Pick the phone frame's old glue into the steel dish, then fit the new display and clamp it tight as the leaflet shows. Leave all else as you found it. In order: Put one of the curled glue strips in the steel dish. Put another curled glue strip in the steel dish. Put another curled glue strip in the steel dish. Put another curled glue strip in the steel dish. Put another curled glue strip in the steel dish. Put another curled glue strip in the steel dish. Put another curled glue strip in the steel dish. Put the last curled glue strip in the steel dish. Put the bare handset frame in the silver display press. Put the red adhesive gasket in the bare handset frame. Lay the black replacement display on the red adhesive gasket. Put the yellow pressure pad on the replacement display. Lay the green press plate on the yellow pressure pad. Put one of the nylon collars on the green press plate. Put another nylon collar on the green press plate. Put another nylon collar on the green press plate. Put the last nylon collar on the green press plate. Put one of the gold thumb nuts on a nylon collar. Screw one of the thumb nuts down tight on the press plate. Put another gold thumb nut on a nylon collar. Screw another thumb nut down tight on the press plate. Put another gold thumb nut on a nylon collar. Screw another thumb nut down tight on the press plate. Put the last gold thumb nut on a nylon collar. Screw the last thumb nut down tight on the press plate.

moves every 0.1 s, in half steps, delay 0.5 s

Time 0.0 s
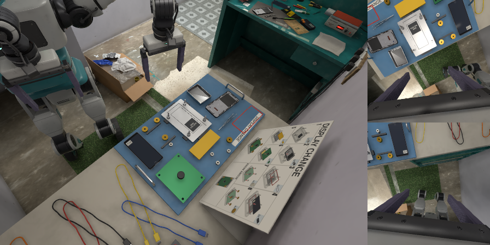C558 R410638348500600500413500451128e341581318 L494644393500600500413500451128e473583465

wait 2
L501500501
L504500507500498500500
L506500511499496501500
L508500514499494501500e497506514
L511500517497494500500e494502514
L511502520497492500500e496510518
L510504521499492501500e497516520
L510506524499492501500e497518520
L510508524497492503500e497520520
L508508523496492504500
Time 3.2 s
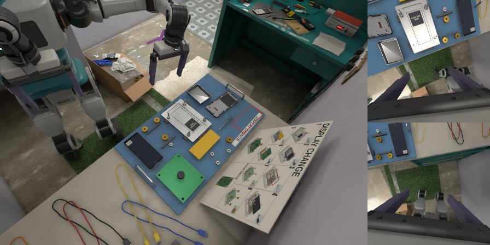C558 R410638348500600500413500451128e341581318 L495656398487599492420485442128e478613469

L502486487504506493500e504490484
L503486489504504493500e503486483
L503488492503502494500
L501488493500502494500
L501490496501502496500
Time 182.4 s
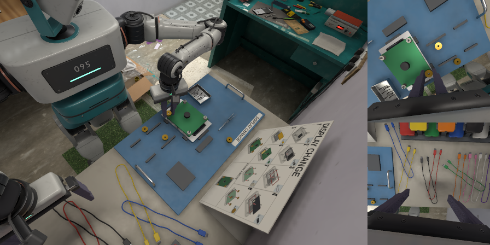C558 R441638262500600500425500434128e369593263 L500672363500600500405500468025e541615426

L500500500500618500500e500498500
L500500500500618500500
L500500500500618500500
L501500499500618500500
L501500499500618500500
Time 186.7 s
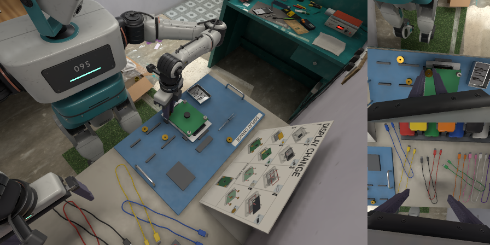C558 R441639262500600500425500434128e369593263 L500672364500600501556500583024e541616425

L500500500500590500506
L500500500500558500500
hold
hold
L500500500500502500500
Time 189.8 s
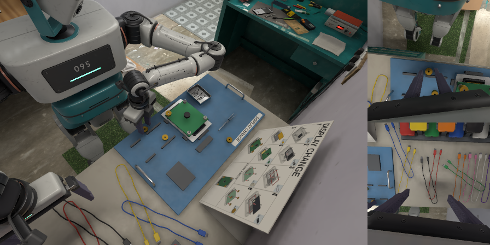C558 R441638262500600500425500434128e369593263 L477678348500600500545500589038e537617392

L500508500
L500506500
L500504500
hold
hold
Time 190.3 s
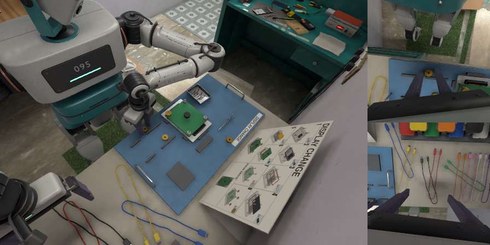C558 R441639262500600500425500434128e369593263 L476681348500600500545500589038e537618393

L500500500500500500477
hold
hold
hold
hold
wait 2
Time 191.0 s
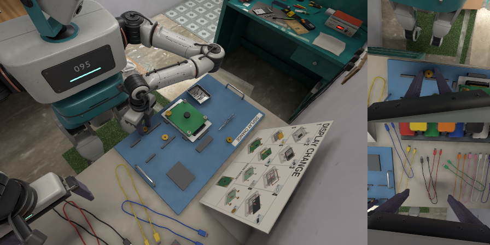C558 R441639262500600500425500434128e369593263 L476682348500600500545500589038e537619393

hold
L500484500
L501466501500498500500
L508446503500482500500
L518434504500458500500
L534448506501428501500
L547470510501402501500
L551488512500390500500
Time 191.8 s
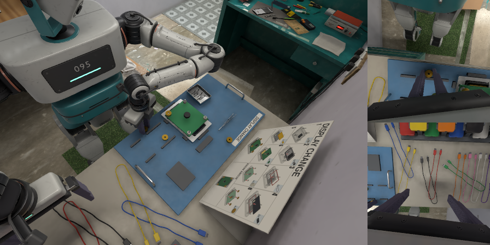C558 R441639262500600500425500434128e369593263 L477681348500600500545500589025e537618393

L551498512500388500500e509488552
L551500512500386500500
L551500512500386500500
L551500512501388499500
L551500512503388500500
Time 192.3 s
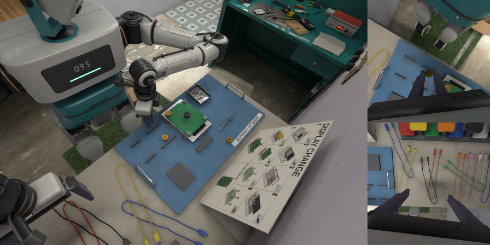C558 R441639262500600500425500434128e369593263 L483668350500600500494500600025e539611400

L551500512500386500500e499492542
L551502512500386500500
L551500512500388500500
L551500512500386500500
L551500512500386500500
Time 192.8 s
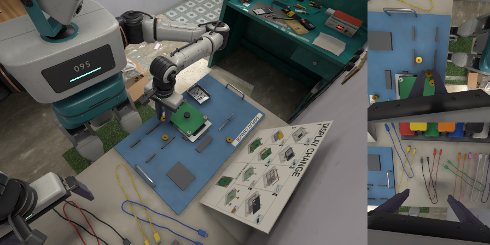C558 R441638262500600500425500434128e369593263 L497667353500600500409500542025e541610414

L552500511500386500500e495494530
L552500511501388499500
L551498512500388500500
L551500512500386500500
L551500512500386500500
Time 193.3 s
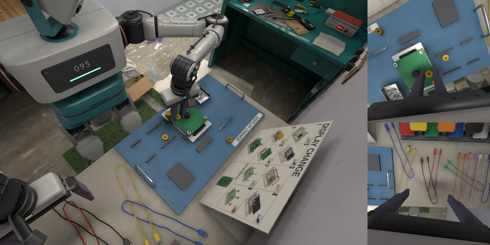C558 R441639262500600500425500434128e369593263 L512668357500600500420500439025e541610425

L549500510500386500500
L549500510499388499500e496496518
L547500510499398499500e496494513
L539500509500414500500e497498511
L525504506500444500500e499500501
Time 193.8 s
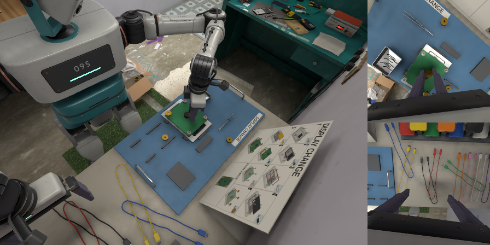C558 R441638262500600500425500434128e369593263 L526668360500600500516500401025e540610433

L511506503501474499500
L501506501
hold
L500500500500500500500
hold
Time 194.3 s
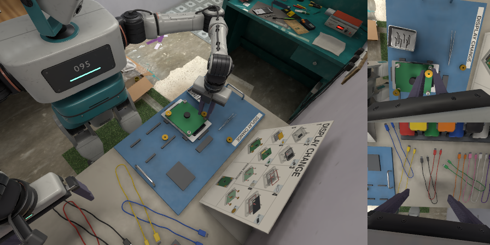C558 R441639262500600500425500434128e369593263 L539668363500600500591500459025e539609437

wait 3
L499500499499500501500
L499502499
L500508500
L500512500
L500510500
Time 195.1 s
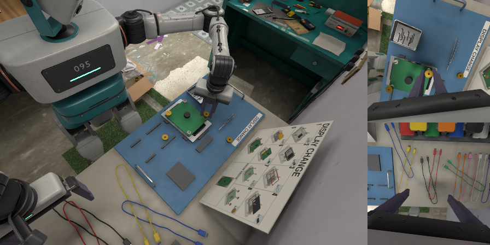C558 R441639262500600500425500434128e369593263 L540669363500600500596500470025e539609438

L500508500
hold
hold
L500502500500550500500
L500502500500600500500
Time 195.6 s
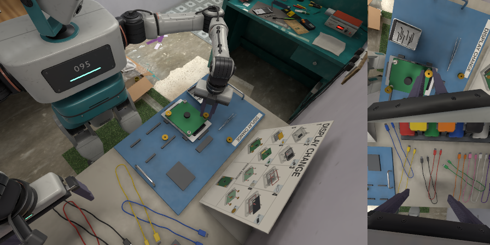C558 R441639262500600500425500434128e369593263 L540671363500600500596500470025e539610438

L500502500500616500500
L499502499500616500500e500500500
L499502499499618499500
L500502500499618499500
L499502501500618500500e499498504
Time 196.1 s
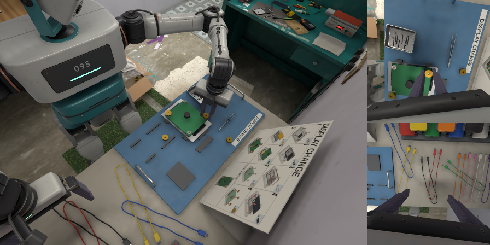C558 R441638262500600500425500434128e369593263 L540671363500600500585500447025e539610438

L499502501500618500500
L499502501500618500500
L499502501500618500500
L499502501500618500500
L499502501500618500500e499494504
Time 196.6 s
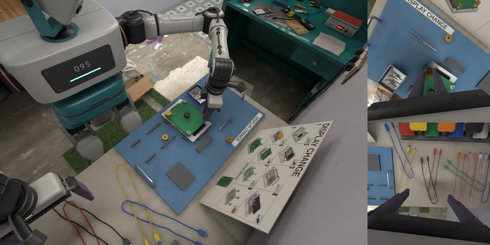C558 R441639262500600500425500434128e369593263 L540671363500600500490500400025e539611438

L500502503500618500500
L500502503500618500500
L500502503500618500500
L500502503499618499500
L501502501499618499500
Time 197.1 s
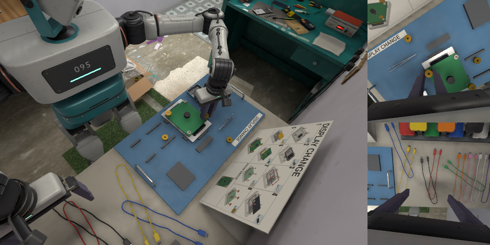C558 R441638262500600500425500434128e369593263 L540671363500600500406500466025e539612437

L501502501500618500500e499494501
L501502501500618500500
L501502501499618499500
L501502501499618499500
L501502501499618499500
